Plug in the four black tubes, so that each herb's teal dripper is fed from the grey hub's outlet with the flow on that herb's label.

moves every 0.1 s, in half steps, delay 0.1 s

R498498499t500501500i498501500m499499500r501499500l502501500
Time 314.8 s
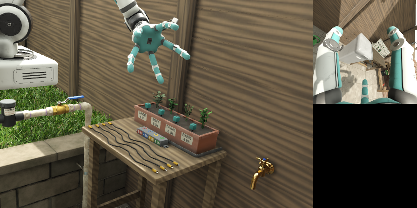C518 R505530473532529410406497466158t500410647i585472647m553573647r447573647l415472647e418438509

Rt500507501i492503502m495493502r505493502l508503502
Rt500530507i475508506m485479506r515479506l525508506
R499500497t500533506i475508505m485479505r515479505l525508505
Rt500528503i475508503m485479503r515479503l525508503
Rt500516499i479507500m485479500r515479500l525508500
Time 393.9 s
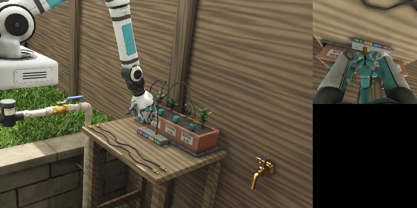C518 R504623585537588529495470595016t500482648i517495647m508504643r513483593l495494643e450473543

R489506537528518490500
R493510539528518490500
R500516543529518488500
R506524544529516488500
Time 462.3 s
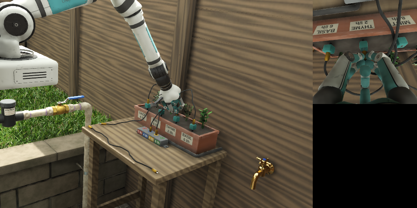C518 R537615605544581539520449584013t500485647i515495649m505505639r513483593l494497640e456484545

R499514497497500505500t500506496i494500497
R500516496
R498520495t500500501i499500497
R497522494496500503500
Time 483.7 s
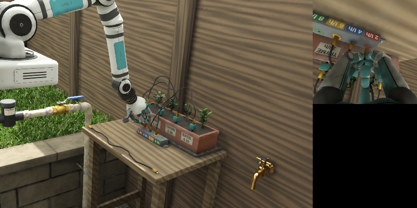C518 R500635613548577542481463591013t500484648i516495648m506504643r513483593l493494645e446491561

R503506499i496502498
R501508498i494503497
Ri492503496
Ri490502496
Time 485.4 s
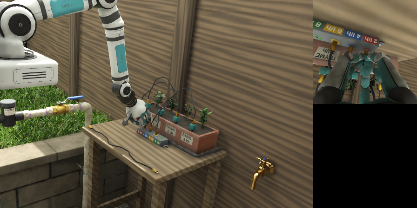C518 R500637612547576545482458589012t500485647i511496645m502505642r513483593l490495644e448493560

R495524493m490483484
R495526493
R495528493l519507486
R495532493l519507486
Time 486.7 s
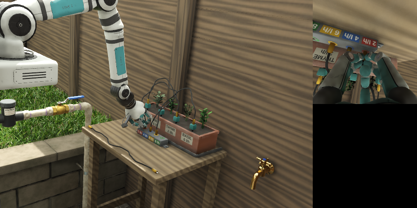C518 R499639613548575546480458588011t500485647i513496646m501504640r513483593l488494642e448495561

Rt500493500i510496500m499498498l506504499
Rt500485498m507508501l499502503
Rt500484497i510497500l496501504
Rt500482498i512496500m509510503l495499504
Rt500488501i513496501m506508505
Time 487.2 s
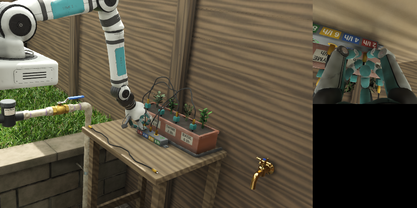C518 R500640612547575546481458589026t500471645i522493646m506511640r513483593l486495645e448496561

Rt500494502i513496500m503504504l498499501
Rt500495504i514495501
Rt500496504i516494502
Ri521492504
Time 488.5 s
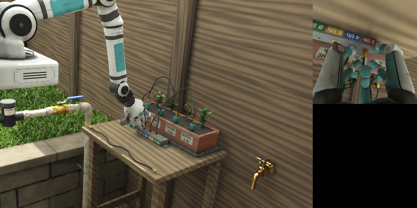C518 R497635610546576546481458589036t500463647i538487648m511516645r513483593l483494646e447489559

R480462483498498499500i499501499
Rm500499501
Ri500500499
R499494497
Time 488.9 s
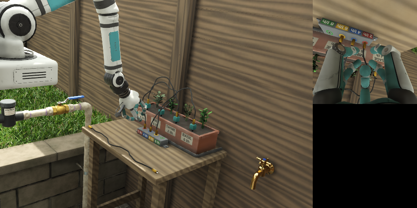C518 R492625606546576545480459589035t500463646i534489648m511515646r513483593l483494646e443480557

R496482495
R489470492501502503500
R473454488501512512500
R461446484500522518500
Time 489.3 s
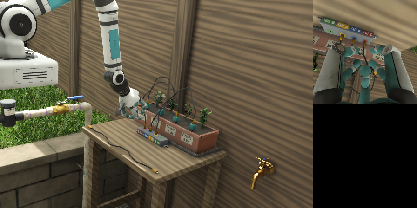C518 R491622605546577545481459589035t500463646i534489647m511515646r513483593l483494646e442477556

R459454487500526521500
R462468491499526522500
R465476497500528525500
R467480498502528526500
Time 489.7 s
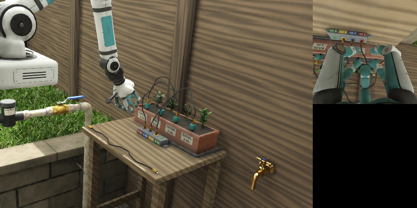C518 R482613603541583537503458591035t500463646i534489647m511515646r513483593l483494646e434465553

R469486499503526524500
R470490500503526524500
R470492500503526524500
R470494502502526526500
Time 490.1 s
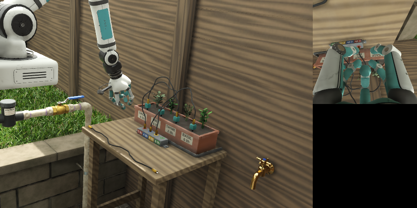C518 R475611603532589531530459586035t500463646i534489647m511515646r513483593l483494646e429461551

R470498502502526526500
R471498503502526526500
R474500502504526527500
R473502504504526527500
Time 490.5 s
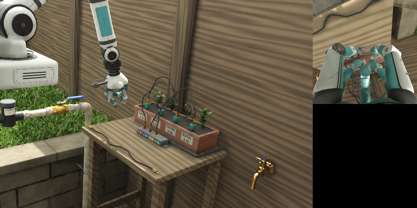C518 R468610604520594527553466578035t500463646i534489647m511515646r513483593l483494646e428460551

R473504504504524527500
R471506503504524527500
R473508504504524527500
R473510504502524526500
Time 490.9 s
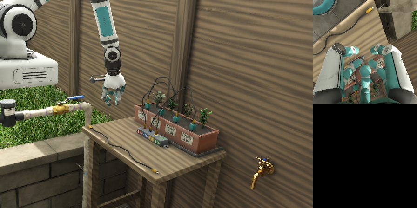C518 R463611605508596527571475566035t500463646i534489647m511515646r513483593l483494646e429461551

R474510502502524526500
R474512502504524527500
R473514504503524529500
R473516504503524529500
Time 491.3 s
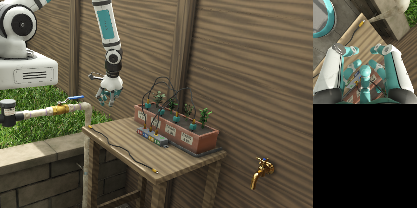C518 R456614606493596529586492550035t500463646i534489647m511515646r513483593l483494646e431463552

R473516504503524529500
R473520504501522528500
R473522504501522528500
R473524504503524529500
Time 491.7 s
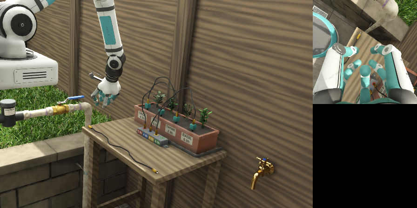C518 R449618608478592532594511533035t500463646i534489647m511515646r513483593l483494646e435468554

R473526504503524529500
R474530502501522528500
R474536502501522528500
R475542505501522528500
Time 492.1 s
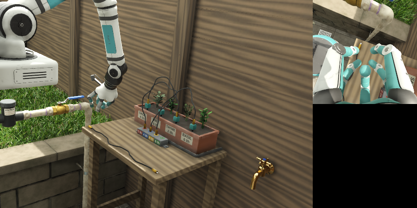C518 R443624610465586538594531517035t500463646i534489647m511515646r513483593l483494646e440476557

R478548504500522530500
R481554501500520525500
R487556500499512515500
R491548500499504506500
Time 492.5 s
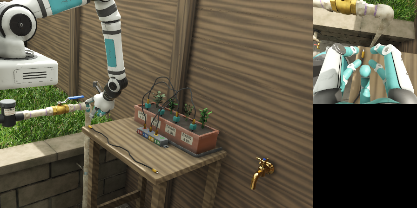C518 R438635611455578544587549502035t500463646i534489647m511515646r513483593l483494646e445489561

R496526500499500502500
R499506497
hold
hold
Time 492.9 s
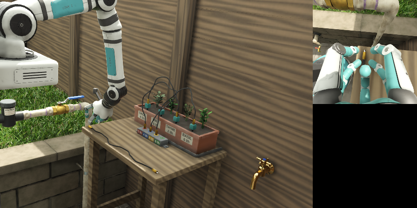C518 R437642612453577544585552500035t500463646i534489647m511515646r513483593l483494646e447495563

R494512494500512500500
R491528491500524500500
R493534492500518500500
R498530495
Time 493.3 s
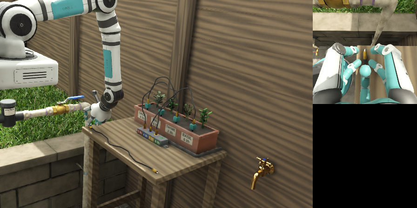C518 R436645611458577548585552491035t500463646i534489647m511515646r513483593l483494646e447497563

R501524498
R501518498
R499512497
R500508496m500500501
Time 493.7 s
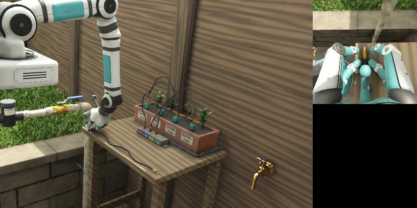C518 R436650611458577549585552491035t500463646i534489647m511514646r513483593l484494646e448502564

R499506497m499503502l497502502
Rm497506503l494504503
Rm496509504l492506503
Rm495512504l489508503
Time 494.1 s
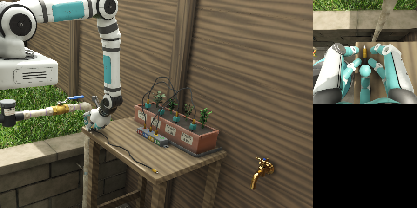C518 R436651610458577549585552491034t500463646i534489647m512512646r513483593l485492646e448503564

Rm489497500l505510500
Rm484485486l517510490
Rm485486486
Rm493493492l506503496
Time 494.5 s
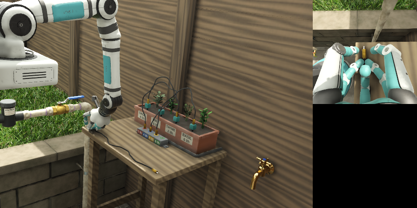C518 R436651611458577549585552491028t500463646i534489647m504506644r513483593l492497644e448503564

Rl503503499
Rm494494495l502502500
Rm495495495l501502500
hold
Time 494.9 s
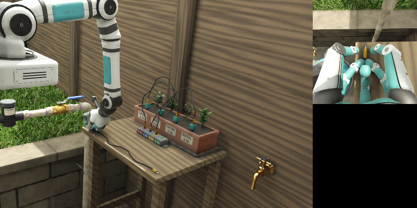C518 R436651611458577549585552491028t500463646i534489647m505506643r513483593l493496643e448504564

Rm493494494l502503499
Rm491492492l506505497
Rm489490490l508506496
Rm488489489l509507495
Rm487488487l510507494
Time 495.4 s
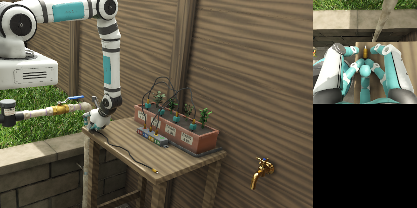C518 R436652611458577549585552491028t500463646i534489647m506506643r513483593l493496644e448504564

Rl510508494
hold
R499494497
R499488497
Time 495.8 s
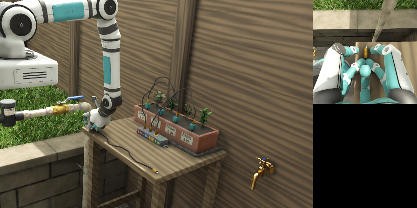C518 R436652611458577549585552491029t500463646i534489647m506506643r513483593l495497644e448504564

R499476497
R499464497
R499470497
R501486498
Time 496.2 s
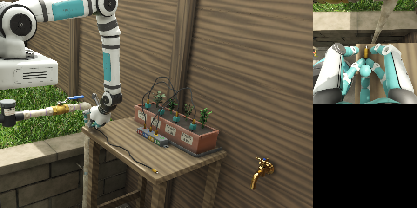C518 R436647610459577549585552491029t500463646i534489647m507506643r513483593l495497644e447499564

R499496497
hold
Rt500509500i493503499m493493496l508504494
Rt500517502i490504502m487485485l516506487
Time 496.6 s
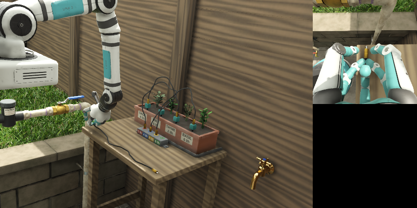C518 R436645611458577549585552491029t500463646i534489647m507506643r513483593l495497644e447498563

Rt500518502i490503502l517507486
Rt500515500i490503501m486485485
Ri487504498m485486485l516509486
Rl516509486
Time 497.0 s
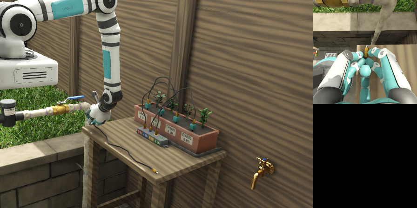C518 R436645611458577549585552491016t500482648i524492649m507504643r513483593l496495643e447498563

Ri490503498m485486485
Ri488504496
Ri485504494
Ri484504492
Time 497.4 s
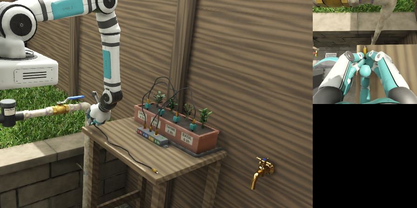C518 R436645611458577549585552491014t500483648i516495648m507504643r513483593l496495643e447498563

Ri490502494l517508485
Ri497501498
Ri499500499l518508485
Ri499500499
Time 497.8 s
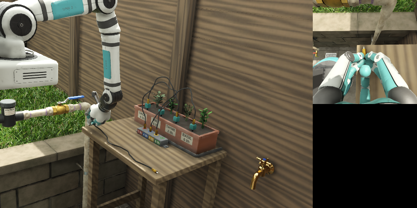C518 R436645611458577549585552491014t500484648i514496648m506504643r513483593l495496643e447498563

hold
hold
hold
R504470497499492493500
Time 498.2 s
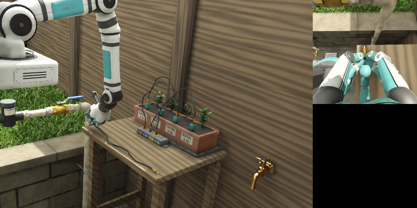C518 R436645611458577549585552491014t500484648i515495648m506504643r513483593l495495643e447498563

R507444499501484485500
R515432501502478479500
R521436500501476476500
R527442501500476475500
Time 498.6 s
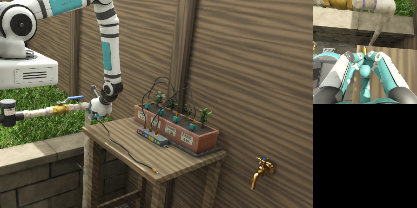C518 R437638611461580546589546497014t500484648i515495648m506504643r513483593l495495643e444488562

R529448502501476473500
R531452501501478473500
R536456501501478473500
R538460502499478472500
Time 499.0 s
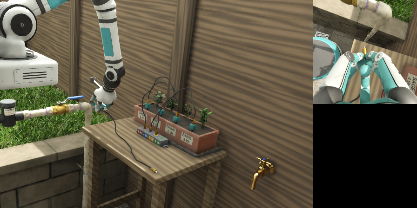C518 R443626611469586540595527514014t500484648i515495648m506504643r513483593l495495643e439476558

R538464502499478472500
R538466502499478472500
R540468501499478472500
R542470502499480472500
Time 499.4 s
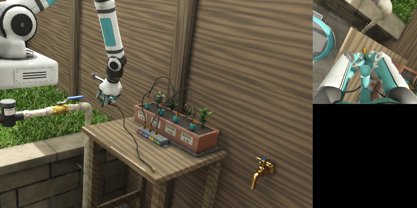C518 R452619612481591536595508530014t500484648i515495648m506504643r513483593l495495643e435469555

R544472503499480472500
R546474504500480470500
R546476502500480470500
R546478502497480471500
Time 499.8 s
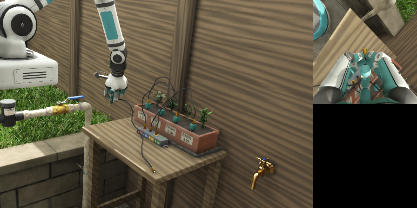C518 R463612613497594533587486546014t500484648i515495648m506504642r513483593l495495643e432464553

R550478504497480471500
R550480504499480472500
R551484502500480470500
R554484501498480470500
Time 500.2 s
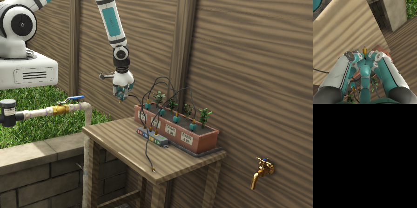C518 R474608614512594533575470559014t500484648i515495648m506504642r513483593l495495643e432463552

R555486502497480471500
R556488505497480471500
R558490506498480470500
R561492505498480470500
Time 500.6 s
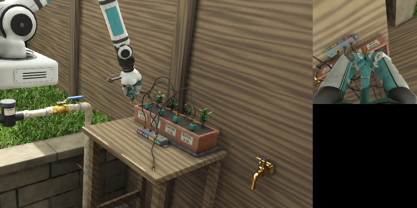C518 R486605616527590534556457570014t500484648i515495648m506504642r513483593l495495643e433464551

R562494503497482471500
R562498506499482472500i496501498
R565502510500480470500i494502497m486485485
R568508513500480470500i496501498
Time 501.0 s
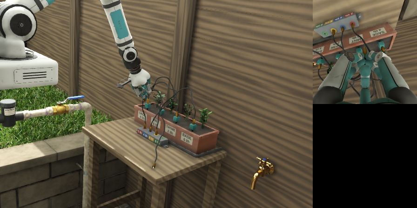C518 R499604618539584537538449577014t500484648i515495648m506504642r513483593l495495643e436467552

R567514515499480472500i498501499
R557522517500488479500
R543524514501496489500
R521514507i498500499
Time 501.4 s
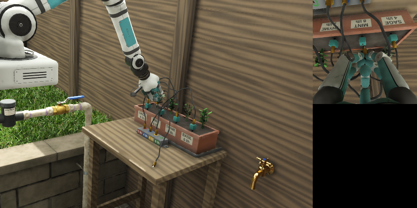C518 R515607622550575543514444581014t500484648i515495648m506504642r513483593l495495643e443476554

R506502501503500499500
hold
hold
hold
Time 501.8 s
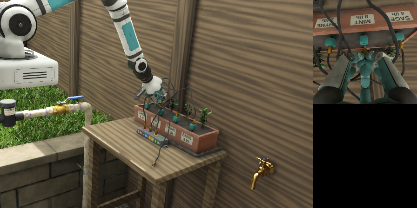C518 R517609624551574545513442581014t500484648i515495648m506504642r513483593l496495643e444479555

hold
hold
hold
R501502498
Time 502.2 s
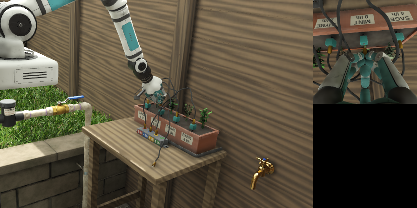C518 R517609624551574545513442581014t500484648i515495648m506504642r513483593l496495643e444479555

R504506497
R505508498
R504508500
R504506500
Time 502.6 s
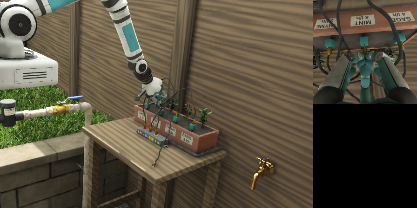C518 R518611624551574544513442581014t500484648i515495648m506504642r513483593l496495643e445480555

R506504501
R504504500
R503504499
R503502499
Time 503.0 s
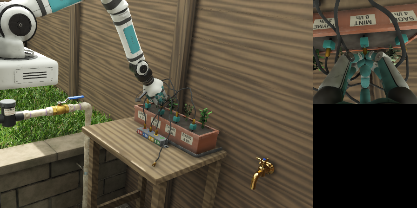C518 R519612625551574544513442581014t500484648i515495648m506504642r513483593l496495643e446482556

R503502499i498501499m486485485
R501504498i496502498
R501506498i494502497l518509485
R499506497i493503496m486485484
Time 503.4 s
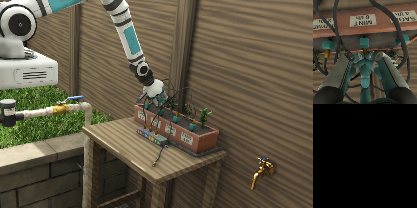C518 R520613625551574545513442581013t500484648i515495648m506504642r513483593l495495643e446483556

Ri492503496
Ri491502495
Ri495501498
R499504497498500499500i497500499
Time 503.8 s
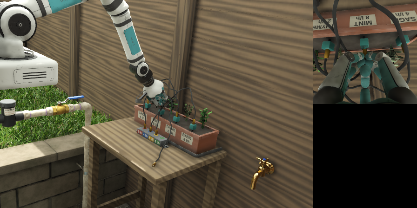C518 R520613625551574545513442581013t500484648i515496647m505504642r513483593l495496643e446483556

R499508497496500498500i498500500
R496512498496500498500i497500499
R495516497496500498500i496500498
R496518495i494500497
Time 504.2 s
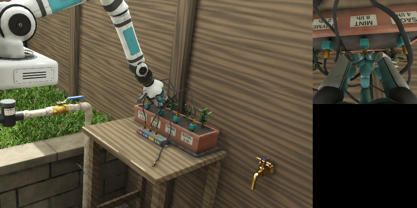C518 R520614626552574544512443581013t500484648i515496648m505504642r513483593l495496643e446484557

R497522494t500503498i493499497
R497522494t500504496i492499496
R495526493t500506495i492498496m488484484l519507484
R496528491t500506495i492497496
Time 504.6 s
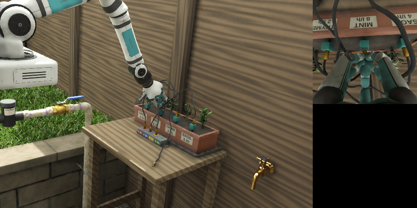C518 R519615626553573543512443582013t500485647i514496647m504506642r513483593l494498643e446485558

R496530491t500501500i493496497
R496532491t500498503i494495499
R496536491
R496540491
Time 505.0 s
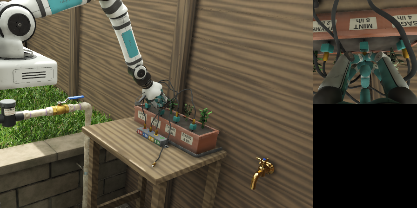C518 R519616626553572544511443581013t500487645i511494646m502509642r513483593l492501643e446486558

R495538493i503505501
R495542493i504506501
R504502502500500500500i503503500
R503500499498500504500i501500500
